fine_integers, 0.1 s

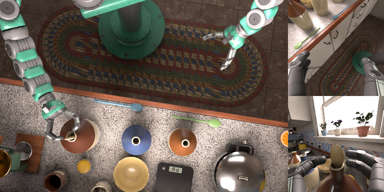R 740 -434 286, 97 25 2, 25 -97 -1, 42, tips 0 -30 129, 12 29 131, -12 29 130. L 589 231 194, 16 -57 -81, -98 -20 -6, 126, tips 0 75 145, 12 -74 147, -12 -74 147. Camera 791 -150 1384, -10 3 -99, 31 95 0
73973,-43350,28573,-20594,-2506,-20961,4250,0,-3049,12938,1151,2902,13051,-1151,2919,13033,58891,23104,19446,20736,-17164,7298,12610,0,7515,14544,1151,-7409,14652,-1152,-7410,14652

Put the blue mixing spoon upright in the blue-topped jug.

72254,-42655,28556,-21047,-3223,-20641,4756,0,-3311,12884,1151,3159,13047,-1152,3177,13030,58904,23125,19441,20741,-17163,7299,12610,0,7516,14544,1151,-7410,14652,-1152,-7410,14652
